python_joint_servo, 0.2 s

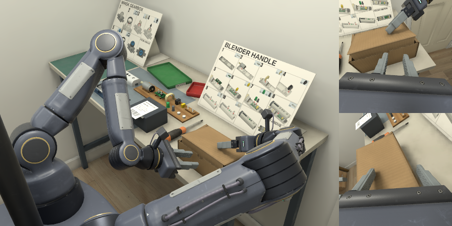R joints 17 60 26 68 15 58 104, 598 -48 93, -1 82 -57, 91 -23 -35, 96. L joints -6 57 39 135 36 -83 121, 436 -21 109, 88 -21 -44, -30 -94 -17, 34. Torso joints 528. Base. Camera -49 -554 766, 50 66 -56, 78 -62 -3
right.servo_j([0.290, 1.043, 0.450, 1.188, 0.269, 1.012, 1.809])
right.gripper.move(0.096)
left.servo_j([-0.101, 0.998, 0.677, 2.352, 0.629, -1.440, 2.118])
left.gripper.move(0.034)
torso.move(0.528)
base.move(0.000, 0.000, 0.000)

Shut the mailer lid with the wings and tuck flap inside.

right.servo_j([0.313, 1.056, 0.477, 1.190, 0.237, 1.005, 1.675])
left.servo_j([-0.024, 0.869, 0.625, 2.438, 0.607, -1.352, 1.995])
